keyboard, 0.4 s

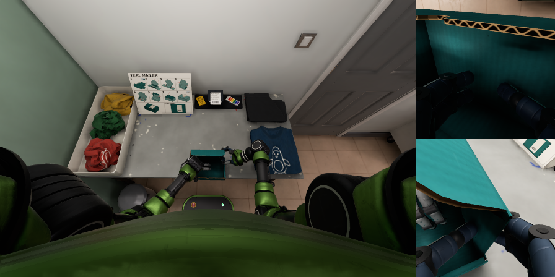R 83 882 315, -69 60 41, 35 -22 91, 11, tips 0 -18 144, 12 9 146, -12 10 146. L -21 991 260, 48 86 18, -88 48 7, 26, tips 0 22 146, 12 -21 147, -12 -21 147. Base. Head 0 65. Camera 1022, 0 90 43, 100 0 0

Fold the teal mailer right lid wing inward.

R> d54 r18 s2 i1 l15 z53 thumb 0 -26 1 index 0 28 0 middle 0 25 0 L> d7 r23 j1 z19 thumb 0 0 -1
